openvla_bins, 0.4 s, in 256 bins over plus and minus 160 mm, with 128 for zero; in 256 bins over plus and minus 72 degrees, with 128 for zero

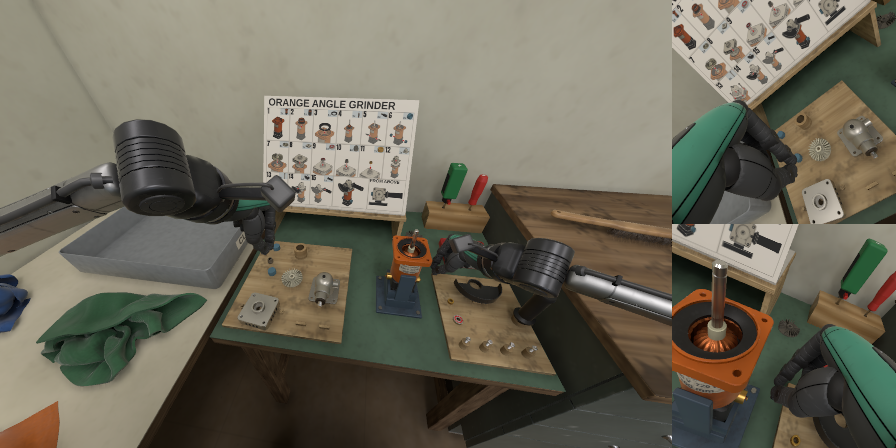R 231 101 523, -29 62 73, 18 -71 68, 0, tips 15 41 125, 16 55 126, 7 44 68, -10 42 60, -22 40 54. L -122 37 399, 1 76 65, -18 64 -75, 0, tips 14 -39 123, 19 -50 125, 7 -44 68, -10 -41 61, -22 -40 55. Base. Head 0 31. Camera 516, 0 -77 -64

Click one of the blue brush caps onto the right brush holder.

109 52 123 140 118 105 55 128 118 128 127 137 128 128 128 131 128 129 130 128 128 129 50 118 111 128 111 113 0 128 128 128 128 128 128 128 128 128 128 128 128 128 128 128 128 128 128 128 128
